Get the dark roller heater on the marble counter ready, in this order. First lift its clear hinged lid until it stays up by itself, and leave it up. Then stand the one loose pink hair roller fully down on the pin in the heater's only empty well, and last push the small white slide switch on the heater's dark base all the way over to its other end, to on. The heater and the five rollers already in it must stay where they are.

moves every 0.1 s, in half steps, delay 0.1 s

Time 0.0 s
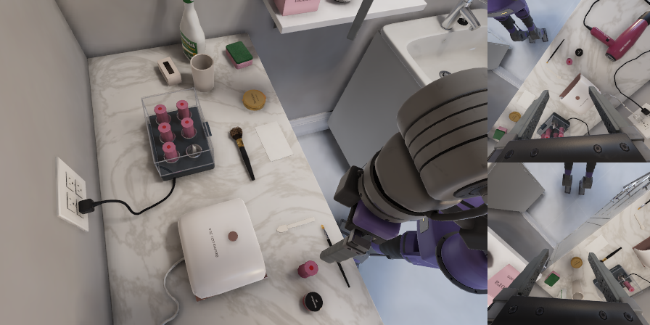C563 R571600391500600500452500412080e652587370 L538598274500600500452500412080e630574280

hold
R504500503 L497504508500498502500
R507500509 L491508519499496504500
R516500520 L483516538501492508500
R524500531 L474524559502486512500
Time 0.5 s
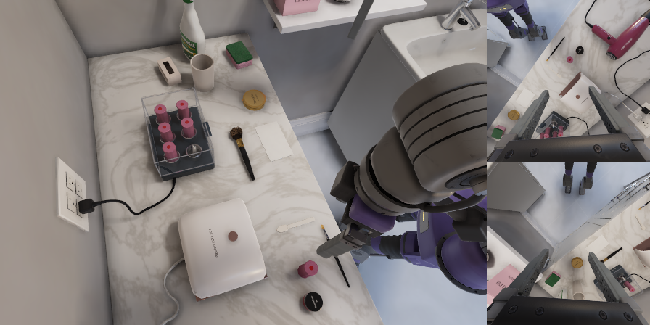C563 R572600392500600500452500412080e654586370 L537599277498600500454499411080e631574281

R532500536 L466530576502482516500
R533500539 L461536586501480520500
R530500534 L458540591503478521500
R523500527 L458540593503478521500
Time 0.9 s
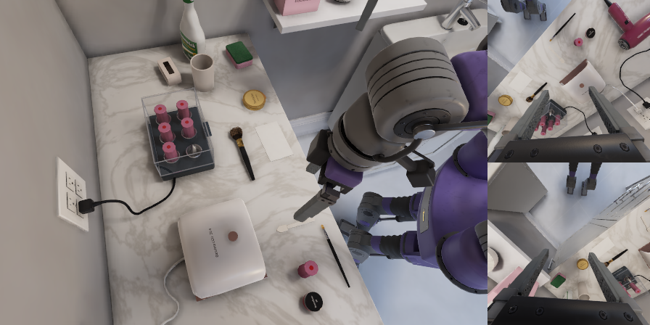C563 R579601400500600500452500412080e663581371 L529607293485599500467495406080e635572284

R514500518 L458538593503478521500
R507500511 L458538591503480521500
L458538591503480521500
L458538591501478522500
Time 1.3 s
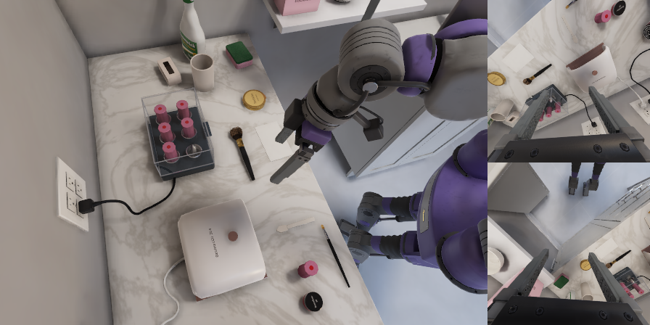C563 R581601404500600500452500412080e666579371 L520615313471596498484493402080e636572287

R500500500 L458538591501478522500
L458538591503478521500
L458538591503478521500
L458538591503478521500
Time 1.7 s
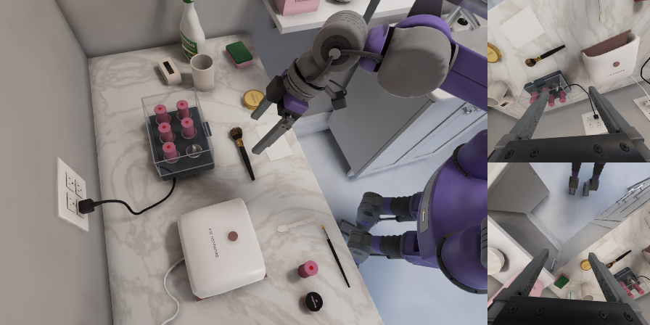C563 R582600404500600500452500412080e666579371 L511623333457590493501493400080e632575292

L460538592503478521500
L460536592503478521500
L463534586501480520500
L466532576502482518500
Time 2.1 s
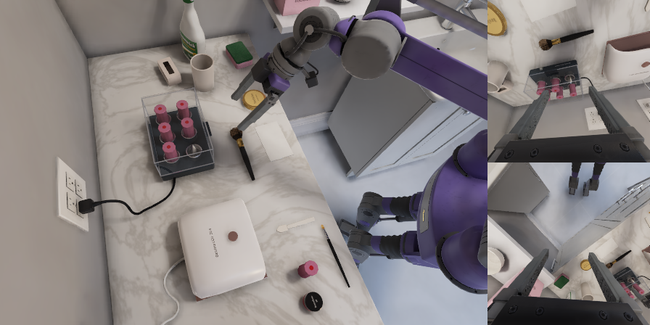C563 R581600404500600500452500412080e666579371 L502631353445583487518496402080e624581302

L472526559502486514500
L480518542503490510500
L489510525501494506500
L494504513
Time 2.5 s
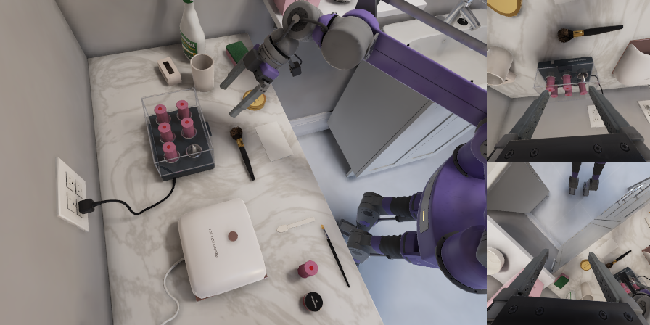C563 R581601404500600500452500412080e666579371 L497636365439577482528500404080e617589311

L497502506
hold
hold
L500502500500500500486
L496512497
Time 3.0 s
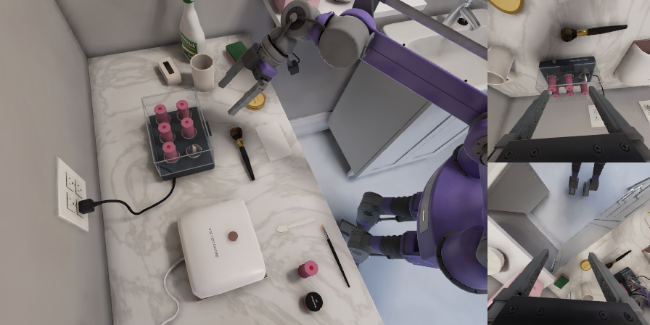C563 R581601404500600500452500412080e666579371 L497637366439577481529500404080e616591313

L490526497
L480550495
L472572494
L467584492
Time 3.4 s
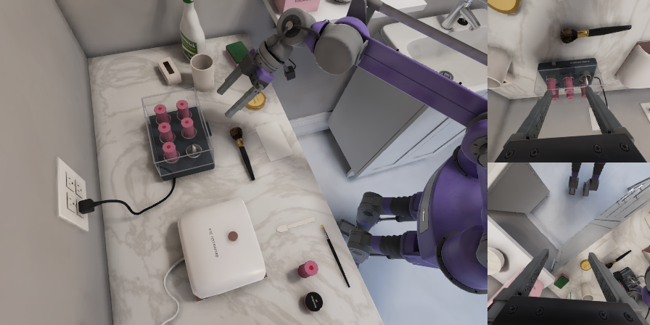C563 R582600404500600500452500412080e666579371 L494643365439577481529500404066e615592313

L467584492500498500500
L471572492
L477556493
L481540493
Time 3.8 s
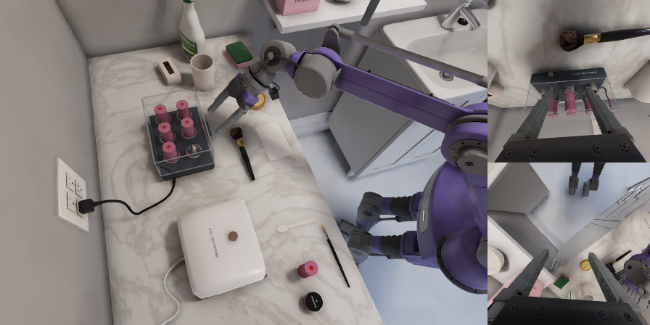C563 R581601404500600500452500412080e666579371 L488660363439577481529500404066e610598315

L486530496
L492518499
L496508499
hold
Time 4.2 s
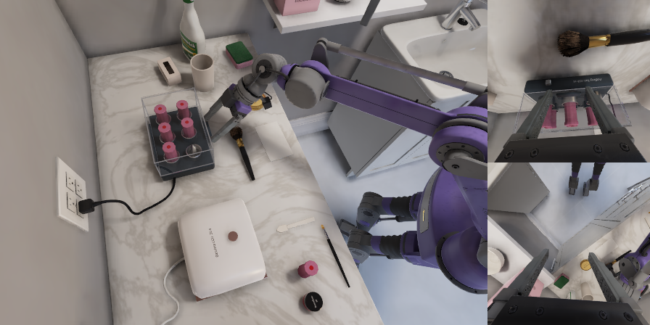C563 R581601404500600500452500412080e666579371 L484667362439577481529500404066e607601316

hold
L500500500500500500480
hold
hold
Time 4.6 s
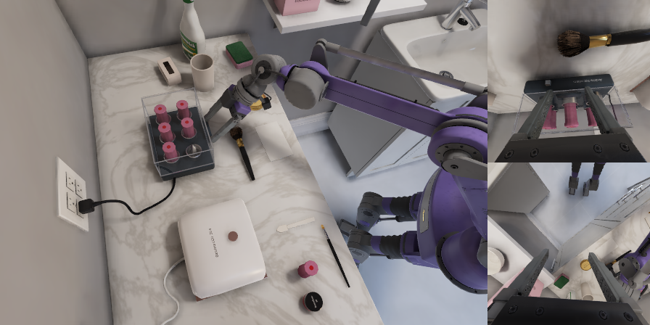C563 R581600404500600500452500412080e666579371 L484667362439577481529500404064e607601316

hold
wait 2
L500492500500500502500
L498484500499500506500
L494468497499500510500
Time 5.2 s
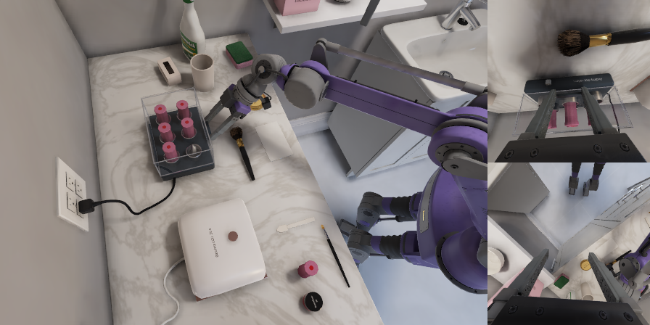C563 R581601404500600500452500412080e666579371 L484666362438576481529500404050e607601316

L492456497498500514500
L485444494496500518500
R500500500 L479438493495500520500
L473436490493500521500
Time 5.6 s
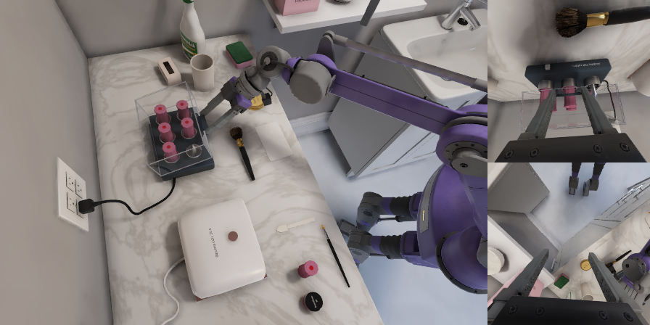C563 R581601404500600500452500412080e666579371 L482656362431569479529500404050e609599315

L469440490493500521500
L463442489493500523500
L459444487493500523500
L455448486495498522506
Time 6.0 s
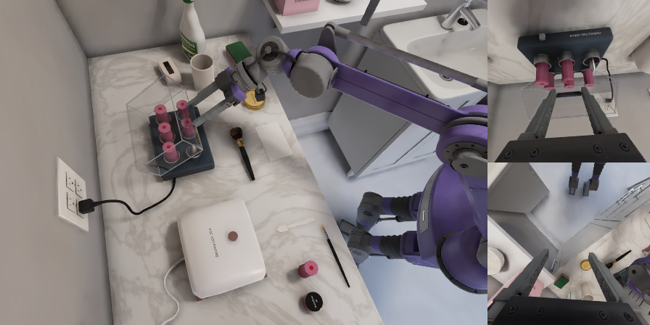C563 R581601404500600500452500412080e666579371 L474644359421557477528500404050e609598315

L451454486493498521500
L448460483493500521500
L444466483493500521500
L440472480493500523500
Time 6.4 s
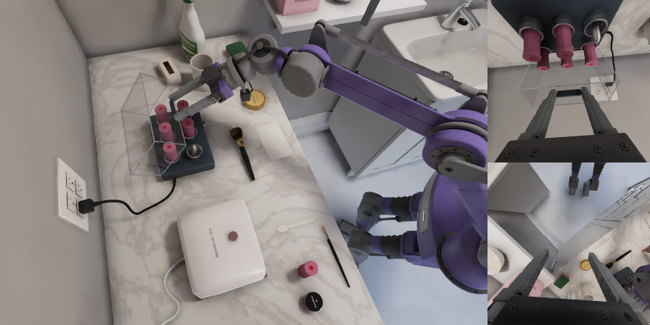C563 R582600404500600500452500412080e666579371 L463635356414544474529500404050e605603315

L438478480493500521500
L442486480495500520500
L452492484496498516500
L465498487496498512500
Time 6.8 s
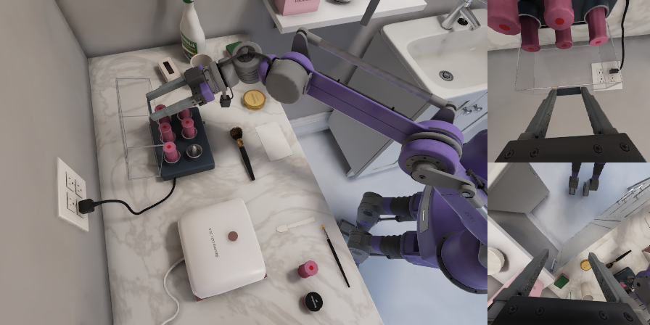C563 R581601404500600500452500412080e666579371 L452630353409530473529500404050e598613316

L479500491499500508500
L491502495
hold
hold
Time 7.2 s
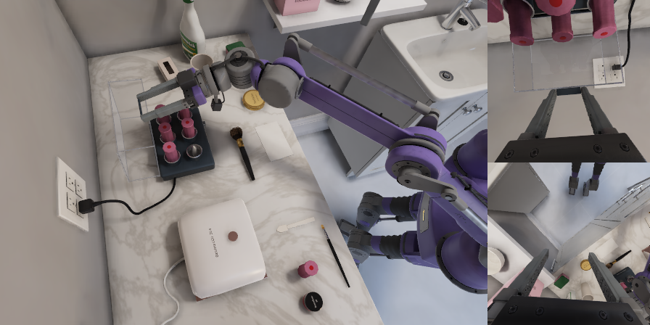C563 R582600404500600500452500412080e666579371 L448630352407526472529500404050e595619317

hold
L498502498500500500512
hold
hold
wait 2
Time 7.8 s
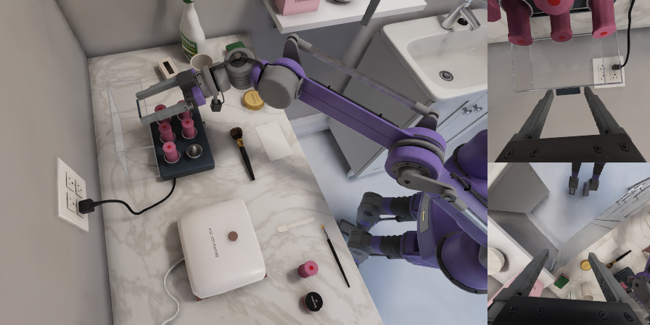C563 R582600404500600500452500412080e666579371 L447630351407526472529500404062e595619317

hold
hold
L512498504
L526494505
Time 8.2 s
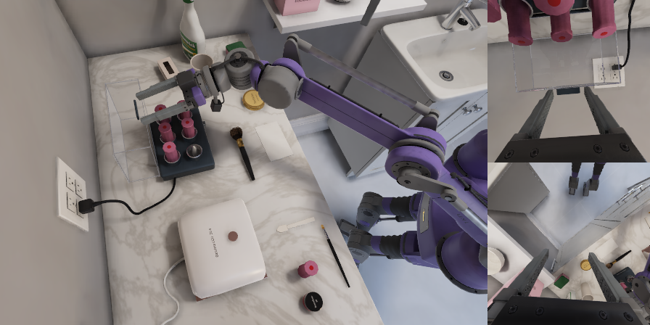C563 R582600404500600500452500412080e666579371 L448630351407526472529500404062e595619317

L551490497501500496500
L573492481503500492500
L582498456504500488500
L583504436504498484500
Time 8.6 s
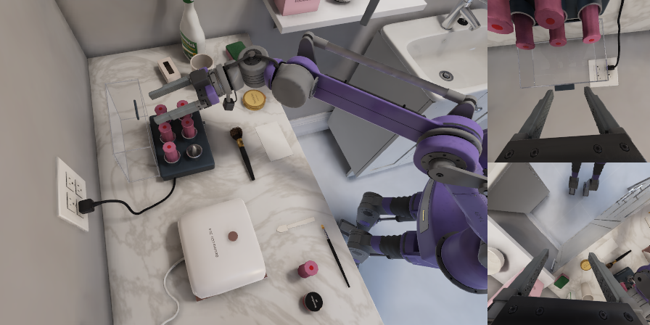C563 R581601404500600500452500412080e666579371 L457628350408528473528500404062e604603313

L580506426504498482500
L581508424506500483500
L581508424506500483500
L581506424504500482500
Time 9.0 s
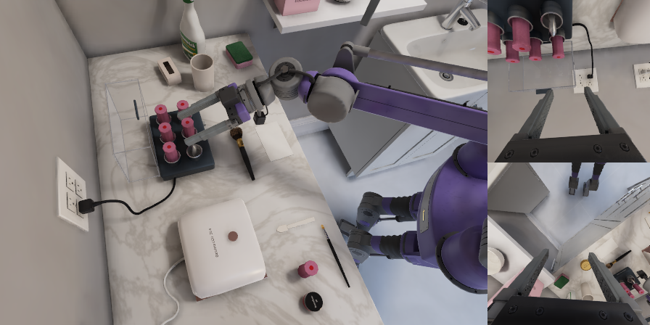C563 R581601404500600500452500412080e666579371 L475630335412539474528500404062e619584302

L578506426504498482500
L580508426504498482500
L580508426504500482500
L580506426506500483500
